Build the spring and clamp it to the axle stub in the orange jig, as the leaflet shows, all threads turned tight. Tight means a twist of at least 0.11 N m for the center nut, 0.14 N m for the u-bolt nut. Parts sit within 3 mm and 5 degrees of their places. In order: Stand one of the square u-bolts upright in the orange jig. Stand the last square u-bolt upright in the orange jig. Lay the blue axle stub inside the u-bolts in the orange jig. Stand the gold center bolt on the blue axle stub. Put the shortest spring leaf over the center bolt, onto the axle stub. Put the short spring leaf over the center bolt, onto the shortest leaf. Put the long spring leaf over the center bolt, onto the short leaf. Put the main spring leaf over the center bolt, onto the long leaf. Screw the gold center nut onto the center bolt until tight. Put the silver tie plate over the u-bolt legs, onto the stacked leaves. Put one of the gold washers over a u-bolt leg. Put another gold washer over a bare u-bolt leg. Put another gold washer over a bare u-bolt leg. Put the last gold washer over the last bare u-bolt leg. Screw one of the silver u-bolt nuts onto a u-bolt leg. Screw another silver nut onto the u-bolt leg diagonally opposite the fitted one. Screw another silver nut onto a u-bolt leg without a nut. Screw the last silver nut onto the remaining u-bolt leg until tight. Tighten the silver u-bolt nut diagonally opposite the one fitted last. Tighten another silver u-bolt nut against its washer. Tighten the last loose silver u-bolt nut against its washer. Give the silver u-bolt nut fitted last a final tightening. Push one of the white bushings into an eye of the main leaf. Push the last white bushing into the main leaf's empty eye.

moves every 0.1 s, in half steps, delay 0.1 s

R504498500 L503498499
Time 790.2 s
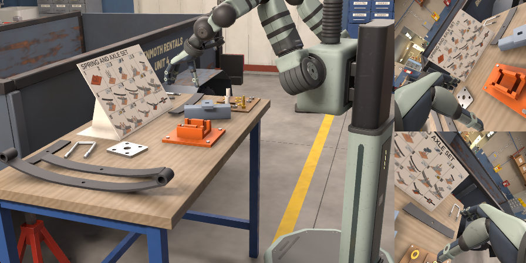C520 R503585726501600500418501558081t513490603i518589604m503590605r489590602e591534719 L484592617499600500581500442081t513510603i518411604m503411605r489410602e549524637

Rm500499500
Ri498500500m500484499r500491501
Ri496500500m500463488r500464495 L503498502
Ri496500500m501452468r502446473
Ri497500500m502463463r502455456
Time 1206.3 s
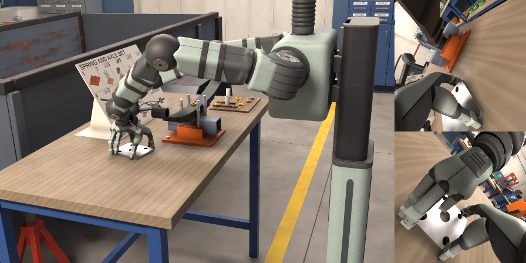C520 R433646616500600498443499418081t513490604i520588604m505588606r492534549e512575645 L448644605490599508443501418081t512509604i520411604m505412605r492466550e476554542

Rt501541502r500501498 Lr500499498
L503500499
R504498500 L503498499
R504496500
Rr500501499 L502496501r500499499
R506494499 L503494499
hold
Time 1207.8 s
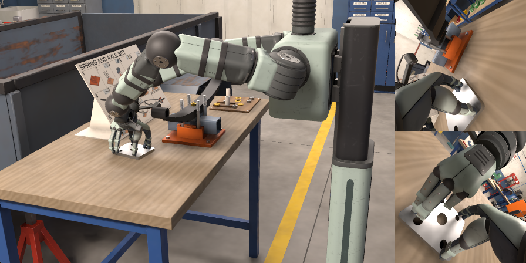C520 R433644615500600499443499418057t511507607i519574607m505579606r492536547e511574645 L447642605488599509445501417048t513489607i519425608m504431605r492464547e477552541

Rt503525494i499490498m500490498 Lt500495500i501498500m501493501r500500501
Rt505543479i498470491m500470492 Lt500501500i501495499m500490500r500500502
Ri498470491m499470492r500501500 Lt500507499i501491498m500489500r500501503
Rt503523486 Lt500508499i501492498r500501503
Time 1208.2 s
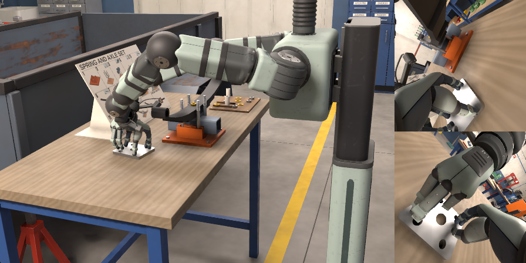C520 R433644616500600498443499418000t515543599i518550604m505554603r492536547e511574645 L447642605489599509444501417056t513492607i519424608m505423606r492464548e477553541

R506506502t502510494i498485495m499492498 Lt500506499r500501503
Rt502512493i497485494m500496499 Lt500501499i500497499m500501500
Rt501509495i497487495m500498500r499500499 Lt500499500m500503500
Rt501503498i499490497m501501501r499501498 Lt500497500i500500499m500504500
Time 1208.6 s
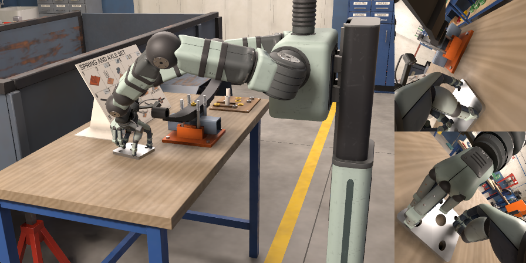C520 R433644615499600498443498418000t514544598i518547604m504542600r492537547e512574645 L448642606489599509444501417063t513495606i519421607m505418606r492465551e477553541

R502500501500500500500t500496501i501494499m501504503 L502500501500500500500t500496500i501500500
Rt499489504i502499501m501508504 Lt500494500i501501500m500502500
Rt498489504r500500501 Lt500496500
Rm500505502r500499503 Lt500503500i500496499m500498500
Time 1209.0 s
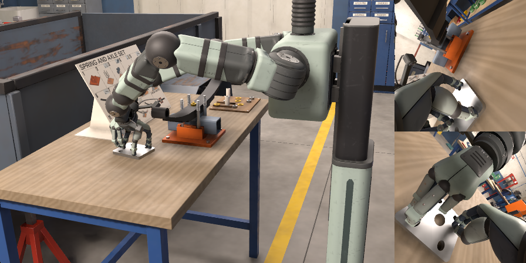C520 R433644615499600497443498418000t513538601i520545605m505547603r491537545e512574645 L447642606489599509444501417059t513494606i519424608m505421606r492465552e477552541

Rt499496501m500501501r501498504 Lm500497500
Rt501508497i499496499m500496499r501498504
Rt503521490i498490495m500490495 Lt500499500i500497499m500501500r500500501
Rt504528485i496485493m499486493r500501500 Lt500496500i500498499
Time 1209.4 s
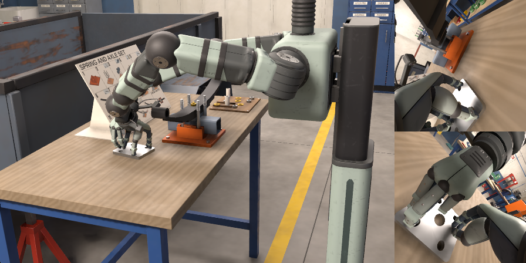C520 R433644615499600498443498418000t513535601i520544605m505548604r492535549e511574645 L447642606489599509444501417063t513496606i519423608m505419606r492465552e477552541

Rt503520489i497489494m499491495r500501498 Lt500495500i500499499m500503500
Rt502509496i498495498m500496499 Lt500495500i501499499m500503500r500500499
Rt499486506i500505503m501505504r500498507 Lt500500499i501497499m500500499
R508492503t499489505i501503503m501501503 L501494498m500498500
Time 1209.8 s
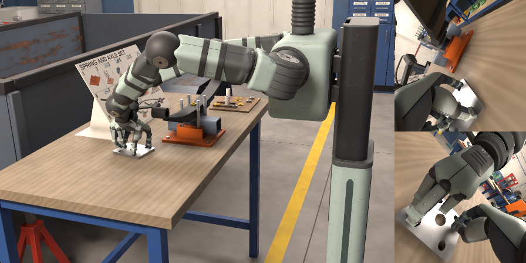C520 R433644615500600498443498418000t513544599i520540603m504544602r492536548e511574645 L447642606489599509444501417059t512494606i519424608m505422606r492465552e477552541

R511478509t499492504m500500502 L497480493t501501500m500498500r500500501
R518464516501506498500m500496501r500500502 L488466482499494502500t500498500i500498498m500501500
R530452531504514498500t500500501 L477454469495482504500t500497500i500499499m500503500r500500501
R544448543507524497500 L470450457492472505500t500506499i500492498m500501500r500501503
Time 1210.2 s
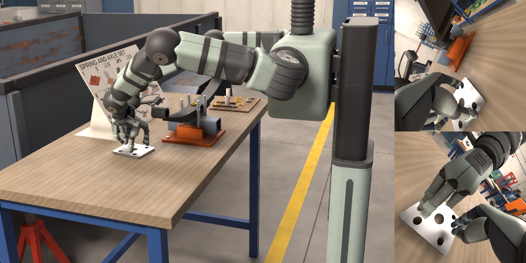C520 R435639618500600498441499419000t511534603i521543606m505544606r492534556e512567646 L445637603488599508447500415059t513494606i519423607m505421605r492465552e477550539

R555450552510532495500t501502501i500499500 L462450452491464506500t500504499i501493498m500503500r500501503
R557456551513540491500t501503499i499497499m500496498e535396494 L462456452487456506500t500501499i500499499m500505500
R544468538510536492500t502516492i497491496m500490494r500500498e529428502 L475468465487460506500t500498499i500502499
Rt503526486i496487494m499486491e514472504 L493484486492478505500t500497500i500504500m500505500
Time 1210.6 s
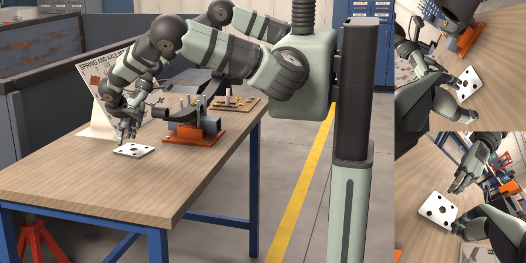C520 R445629628505600506423507436000t512535604i520542605m505542606r492534556e517541644 L437627592484599496473492404061t513496605i520419606m505425605r492466555e481541533

R507498504502504497500t502517492i497492496m498491495r500500497 Lt500496500i500504500m500505500
R502502501t501507497i500496499m498496498 Lt500495500i500505500m500505500
Rt501499500i503499500m500499500r500500498 Lm500505500
Rm502500500r500500498 Lt500496500i500504500m500505500
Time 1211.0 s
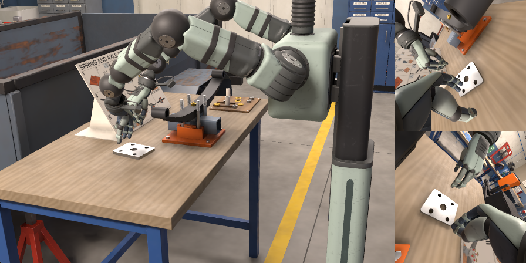C520 R447629629507600507421510440000t511538603i519541605m503540604r492534553e520537644 L436627591483598493479490403052t513492605i520423606m505430606r492466555e482538532

Rr500500498 L504498500500500500500t500496500i500504500m500505500
Rt500501499r500501498 Lt500496500i500505500m500505500
Lt500496500i500504500m500505500
Rr500501500 Lt500496500i500504500m500506500
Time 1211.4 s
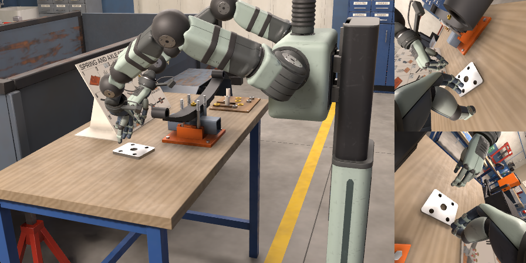C520 R447629629507600507421510440000t512535603i520541605m505541605r492534550e520537644 L436627591483598493479490403041t513487604i520429605m505437606r492466555e482538532

Lt500496500i500505500m500506500
Lt500496500m500506500
Lt500496500i500505500m500506500
Lt500496500i500505500m500506500
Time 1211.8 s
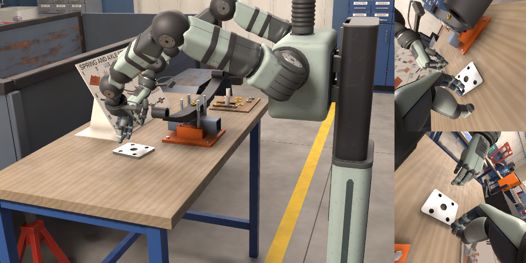C520 R447629629507600507421510440000t512535603i520541605m505541605r492535550e520537644 L436627591483598493479490403031t513483605i520434605m505444606r492466555e482538532

Lt500496500i500505500m500506500
Ri499498500 Lt500496500i500505500m500506500
Lt500496500i500505500m500506500
Rt500502500 Lt500495500i500505500m500506500
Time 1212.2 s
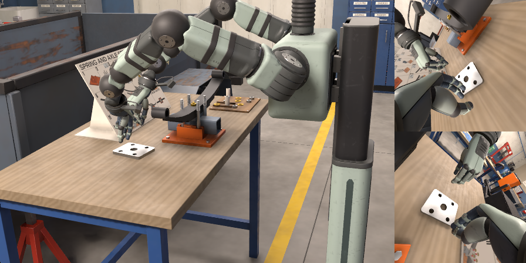C520 R447629629507600507421510440000t512535603i520541605m505541605r492535550e520537644 L436627591483598493479490403021t513479605i520439605m505450606r492466555e482538532

Li500506500m500506500
Lt500495500i500506500
Lt500495500i500506500m500503499
Lt500495500i500506500
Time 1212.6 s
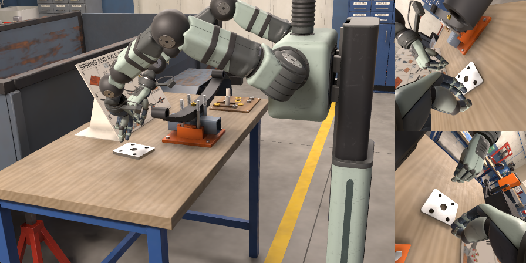C520 R447629629507600507421510440000t512535603i520541605m505541605r492535550e520537644 L436627591483598493479490403009t513473605i520447606m505457606r492466555e482538532

Lt500495500i500506500
R506496502500504500500 L503496499499496502500t500495500i500506500
R511494505504512498500e503492502 L505494496496488502500t499495500i500506500
R518490505506522494500e509482497 L505488492492476502500t499495500i500506500
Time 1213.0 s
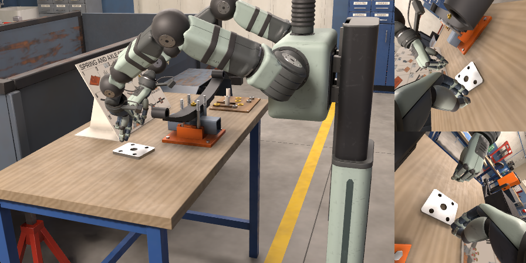C520 R447629629508599507420510442000t512535603i520541605m505541605r492535550e520537643 L436627591483598492481489403000t513468605i520453606m505458605r492466555e483538532

R526486507508536491500e515472491 L509484487487460501500t501486495i499508497m500506497r500500499
R535482508509546487500e518470488 L508482484484448502500t503474487i497513493m499512493r500500498
R538480510510552485500e519472493 L509480479482442503500t502481492i497509496m499509496r500500497
R539480513509554482500t500502499 L507478478481440500500t501486494i497506497m499506497
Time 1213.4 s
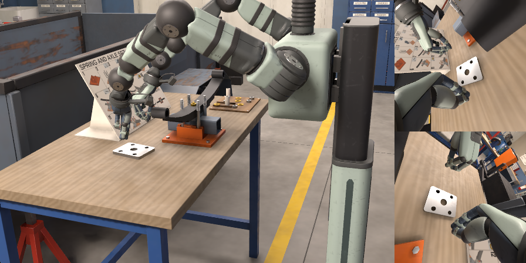C520 R453626631518598510408520467000t512535603i520541605m505541605r492535550e523530642 L438624587486597478512480403000t513462604i521460605m505460604r492466554e486533532

R540480516507556481500 L507478478481438497500t501486494r500500498
R541480514505556482500 L504480479480438494500t500496498i500503499m499501499r500500498
R539478513503556481500m500498499 L504480479481438493500t499500499i501501499m499499500r500500498
R539480513501556479500 L504480479482438491500r500500498
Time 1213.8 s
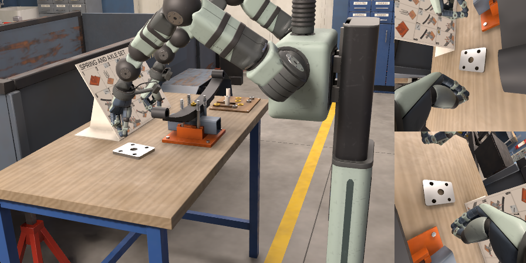C520 R462621634534594504406534507000t512535603i520541605m505541605r492535550e527525639 L439619582503593462552466421000t513462604i520457606m505459605r492466551e489527537

R533482512499556480500 L504482483483438489500r500499499
R525486509497558479500 L503488492485436486500
R514492504494560480500 L500492500486436484500i499502500
R503496499491560480500 L500496507488436482500
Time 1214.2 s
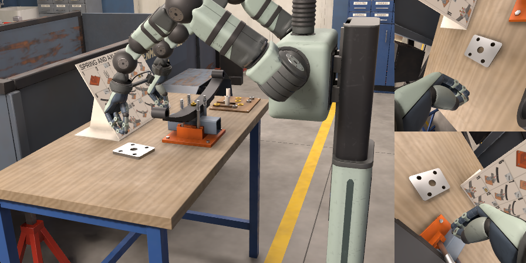C520 R468618635546587485424548543000t512535603i520541605m505541605r492535550e528524638 L440616579530587460577453457000t513463603i521457605m504459605r492466550e490526546

R493500493490558482500 L499500516490436482500r500500501
R488502490488558482500 L500504522492438483500
R484504487486558484500 L499504523495438482500
R483504486485558486500 L499504523497438482500
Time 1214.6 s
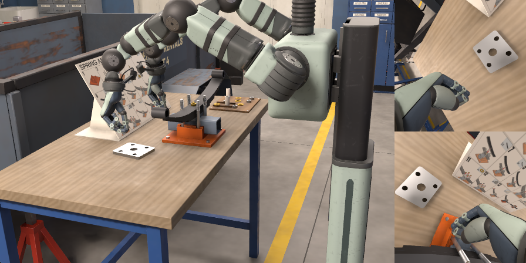C520 R467618633546580462451559564000t512535603i520541605m505541605r492535550e523530641 L440616582554580473581442493000t513463603i521457606m504459605r492466551e488534558

R482506484484558487500 L501506524499438480500
R484506485483558489500 L502506523501440479500
R483506486481560493500 L502506523505440482500i499502499
R481508485480558494500 L501508524506438483500
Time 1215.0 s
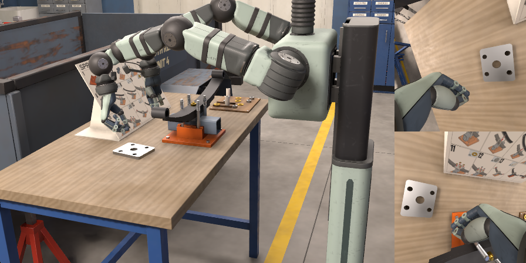C520 R461619628528569433492571570000t512535603i520541605m505541605r492535550e519538645 L440617589572569506564430531000t513463603i521457606m504459605r492466551e485546568

R478514483479556496500 L497514527506440483500
R473520483479556499500 L492520531508442484500
R466526483481554500500 L486528534511444486500
R463530483484548502500 L482530536512448489500
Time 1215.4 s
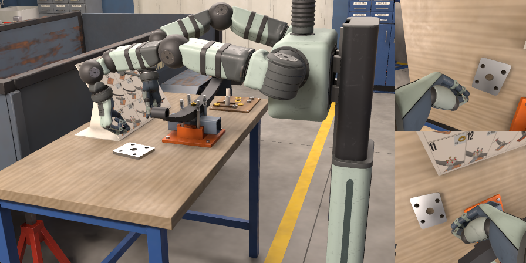C520 R454622624498557418521580555000t512535603i520541605m505541605r492535550e517546655 L438621597570558542536421549000t513463603i520458605m504459605r492466551e482559570

R466528486486540503500 L484528532511458490500
R474522488489532502500 L488522526509468494500
R484516492493522503500 L492514516505476496500
R492508495496512502500 L496508509504486498500
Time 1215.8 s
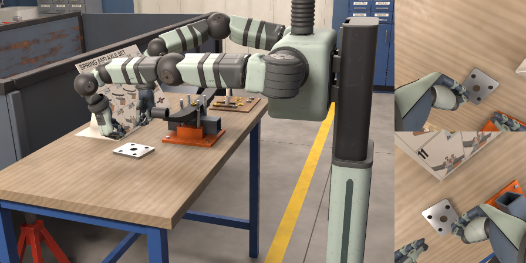C520 R446627621475549417534585540000t512535603i520541605m505541605r492535550e516554659 L433626604558550564516416551000t513463603i520458605m504459605r492466551e481571569

R497502498 L502502504503494499500
R501500498
hold
hold
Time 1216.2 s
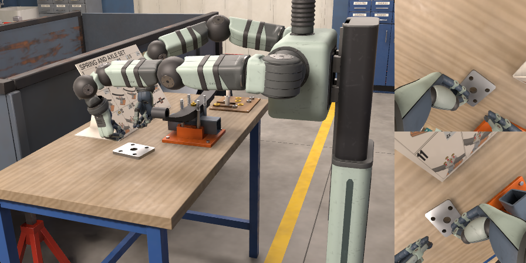C520 R445628621471548417535586538000t512535603i520541605m505541605r492535550e516556660 L432627605555549568513415551000t513463603i520458605m504459605r492466551e481573569

hold
hold
L508498498
R503500499
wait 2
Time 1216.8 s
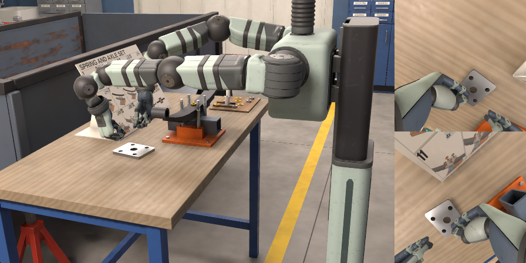C520 R445628621472548417534586538000t512535603i520541605m505541605r492535550e516556660 L433627605555549568513415550000t513463603i520458605m504459605r492466551e481573569

R503498499
Lt501496498i499497501m500496501
Lt503486492i499493501m499492500
Li499493501
Lt503488494i498485503m500490503
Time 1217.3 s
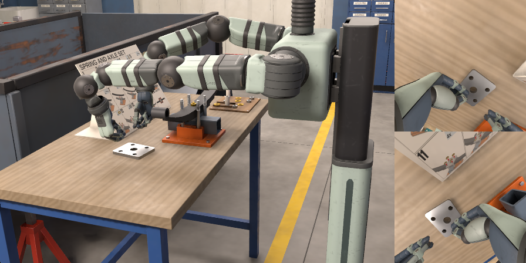C520 R445628621472548417534586538000t512535603i520541605m505541605r492535550e515556659 L433627605555549568513415551000t514458601i520452606m504454605r492466551e481573569

Li497485502m500486504
Li498485501m500485504
Li499491500m500485503
Li500492500m500485502
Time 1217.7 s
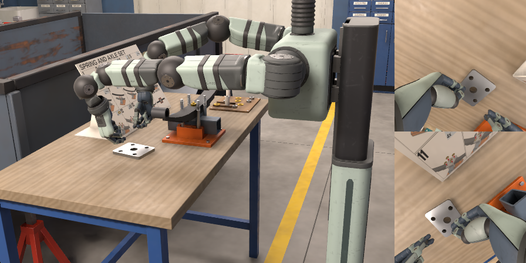C520 R445628621472548417534586538000t512535603i520541605m505541605r492535550e515556659 L433627605555549568513415551000t516450596i517436609m504438609r492466551e481573569

Li500492499m500485501
Li500491499m500486500
Li500491499m500488499
Lm500489498
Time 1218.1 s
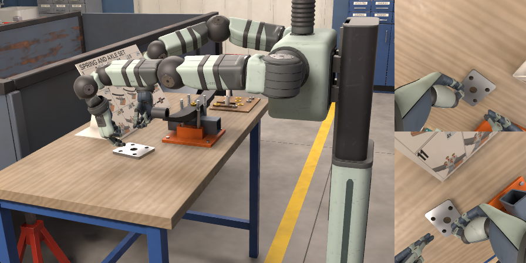C520 R445628621472548417534586538000t512535603i520541605m505541605r492535550e515556659 L433627605555549568513415551012t516449596i517428608m504421611r492466551e481573569

Li500491498m500490497
Rt500499501i500503501m500503500 Li501491498m500491497
Rt504516492i499507501m499507500 Li501492498m500490497
Ri499507501m499507500 Li501492498m500490496
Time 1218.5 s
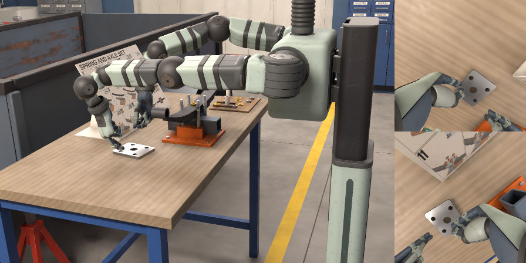C520 R445628621472548417534586538000t512535603i520542606m505542605r492535550e515556659 L433627605555549568513415551022t516449596i518418606m503409608r492466551e481573569

Rt504515493i499515503m499510503 Li500492497m500491496
Ri498515502m500514504 Li500492497m500495497
Ri498515501m500515504 Li500492497
Ri498510500m500515503 Li500493497
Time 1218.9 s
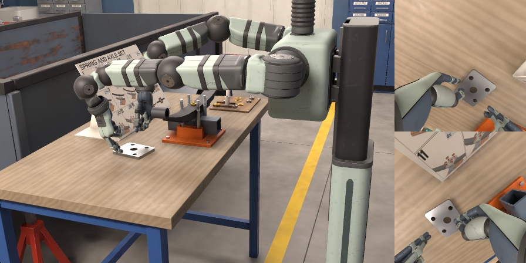C520 R445628621472548417534586538000t515549597i518560609m504556608r492535550e515556659 L433627605555549568513415551031t516449596i518410604m503399603r492466551e481573569

Rm500515502 Li501493497
Ri500508500m500515501
Ri501509499m500514499
Ri501509499m500512499 Li500498499
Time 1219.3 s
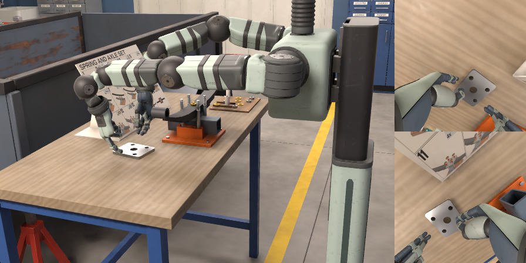C520 R445628621472548417534586538007t516551596i517568609m504574611r492535550e515556659 L433627605555549568513415551035t516449596i519403601m503399603r492466551e481573569

Ri501510499m500511498
Ri500513497m500511497
Ri500511497m500510497
R503502499500502500500m500510496 L508500498
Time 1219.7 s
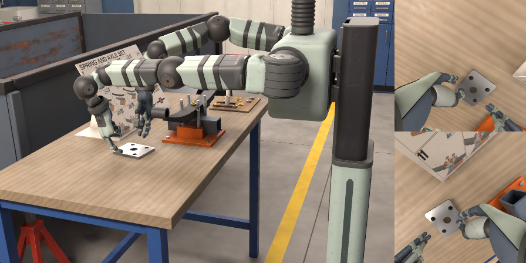C520 R445628621472548417534586538020t516552596i518580607m504588608r492535550e515556659 L433627605555549568513415551036t516449596i519401600m503399603r492466551e481573569

R502506497500504500500i500507498m500511496 L511506502501500503500
R503510495500504500500i501507498 L512508503501502503500
R503510495500504500500i501507498m500505498 L512508503501502503500
R500510496500506500500i501508497 L511508502501502503500
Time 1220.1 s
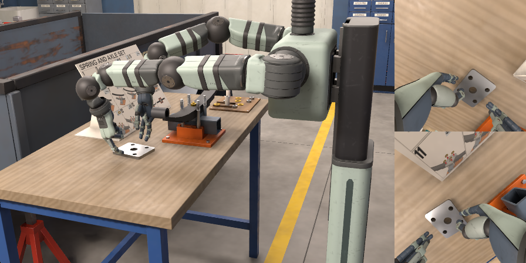C520 R444630620470549418535586538029t516552596i518587605m504600604r492535550e515557659 L434628606555549567515415550036t516449596i519401600m503399603r492466551e481573570

R500510496i500508496 L511510502502502504500
R500508496500504500500i500508496 L511508502
R502506497500504500500i500506497 L508504503
L506502502
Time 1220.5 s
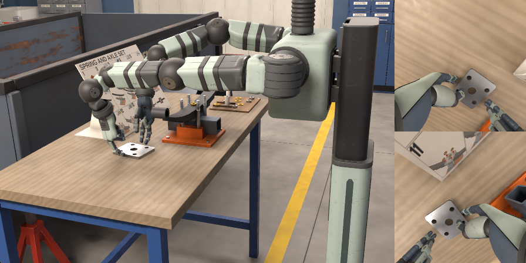C520 R444632619467549419537586536033t516552596i518594602m504601604r492535550e515559659 L435631607555549567517414549036t516449596i519401600m503399603r492466551e482574571

L507500500
R503500499
hold
hold
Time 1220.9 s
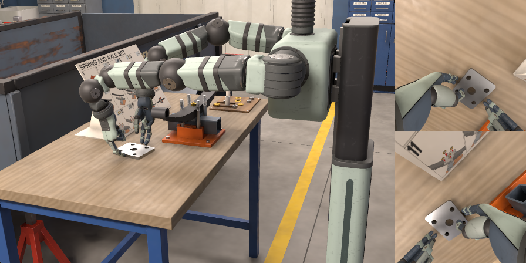C520 R444633619467549419537586536035t516552596i519597601m504601603r492535550e515559659 L435631607555549567517415549036t516449596i519401600m503399603r492466551e482575571

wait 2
R497504505493498488500 L506500499502500501500
R490508508486494474500e477554433 L504504500
R492506502488494478500e482554439 L504506500
R499500497 L504504500
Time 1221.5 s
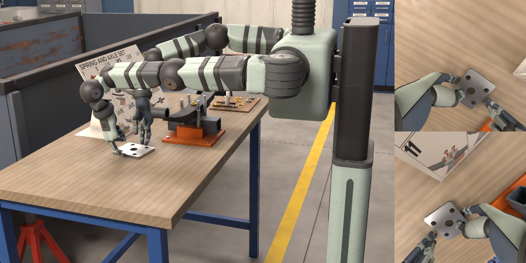C520 R443634620470547417542584533035t516552596i519597601m504601603r492535550e513564653 L435631607555549568517414549036t516449596i519401600m503399603r492466551e482575571

R505500496 L509502501
R506502499 L511500502
R504502498 L509500504e497494498
R502500497 Le494488494
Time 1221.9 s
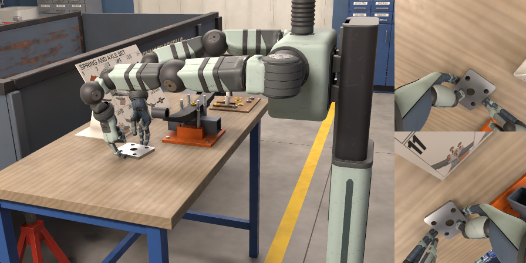C520 R442635619475546415547582531035t516552596i519597601m504601603r492535550e512567649 L435632608555549568517414548036t516449596i519401600m503399603r492466551e482576571

R502500494i501503498 L506500502m500499500
R502500494i502506497 L508500503
R502500494 L509500504m500498500
R502502494 L508500505m501497499
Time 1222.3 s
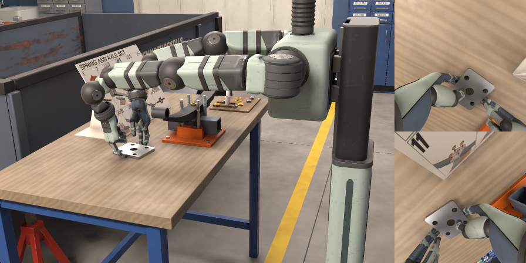C520 R441635618475547415547582531035t516552596i518597601m504601603r492535550e512568648 L436633608555549568517414549035t516449596i519401600m503400604r492466551e482574571

R502504494i503505497 L508502505m501496499
R502504494i503505497m499499500 L508502505m501497498
Ri504505497m499498500 L508504505
Ri504505497m499496501 Lm501499499
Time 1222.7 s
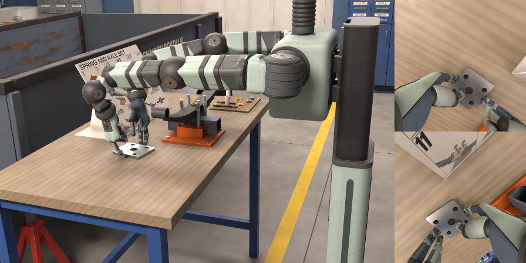C520 R441635618475547415548582532037t516552596i518600599m504602603r492535550e511570646 L436632609554550567518415549037t516449596i519401600m503398603r492466551e482574571

Ri505504497m499495502 Lm501500500
Ri505503498m500494502 Li500499499m501501501
Ri505501499m500493503 Li500498499m501501503
Ri505499501m501493503 Li500497498m501503503
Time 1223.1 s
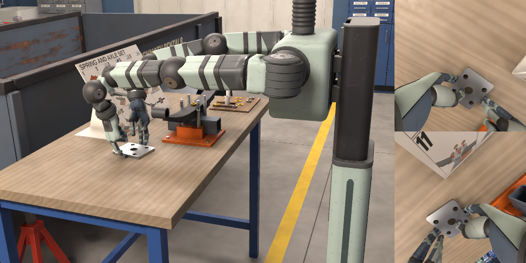C520 R441635618475548416548582532037t516552596i519601598m503601603r492535550e511570646 L436632609554550567518415549037t516449596i519401600m503398602r492466551e482574571

Ri504495503 Li500494496m500503503
R503504495498496506500i503494503m501494503 L506502502i500499500
R508502495501492513500i502494503 L504502500i500501500m500503501
R510498495503490518500i501495502m501497502 L504500500i500502501m500503500
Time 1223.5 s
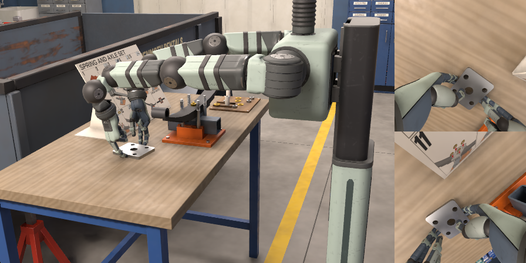C520 R441635618476548416548582532035t516552596i520598600m503600604r492535550e512569646 L436632609554551567518415550037t516449596i519399599m503399604r492466551e482574571

R510496492503488518500i500495502m501500500 L506500499i500502501m501501498
R511494490504488517500i499498501m501503498 L506498499503500499500m501500498
R509494489505490518500i497498501m500505496
R506494490503492514500i496498501m499507495 L506498502i500503502m502500500
